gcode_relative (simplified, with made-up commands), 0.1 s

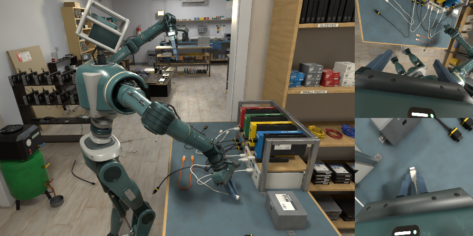R 294 -620 869, 21 -46 -86, -90 -43 1, 15. L 454 10 1329, -9 -43 -90, -59 -71 40, 110. Base. Camera -287 -1109 1514, 51 77 -39, 83 -56 -3

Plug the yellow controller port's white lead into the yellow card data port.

T1 G91 G1 X0.4 Y5.7 Z24.4 A0.0 B-0.4 C1.7 S0.0
